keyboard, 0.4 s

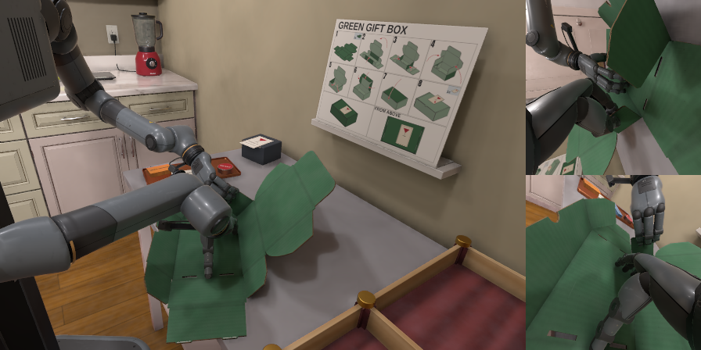R -91 523 622, 3 100 5, 7 -5 100, 96, tips 17 -34 110, 31 119 115, 6 121 117, -19 120 113. L -74 459 777, 78 62 4, -8 3 100, 0, tips 16 -38 122, 24 -52 124, 6 -52 124, -13 -50 121. Base. Camera 529, 2 45 89, 100 -4 0

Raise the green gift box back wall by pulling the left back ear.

R> x1 thumb -1 0 0 middle 0 -1 0 L> a13 f4 s1 i1 l8
